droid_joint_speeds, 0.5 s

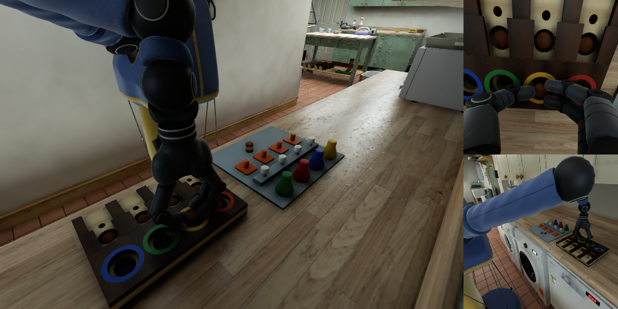R joints 122 48 -129 100 -69 15 46, 796 -401 953, 6 1 -100, -5 100 0, 14, tips 0 -21 159, 15 16 160, -15 16 160. Torso joints 631. Camera 1090 -551 1310, -63 55 -54, 65 76 1

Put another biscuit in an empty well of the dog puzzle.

[0.00, 0.00, 0.00, 0.00, 0.00, 0.00, 0.00, 0.87, 0.000, -0.024, 0.009, 0.000, 0.020, 0.007, 0.000, 0.020, 0.008, 0.000]
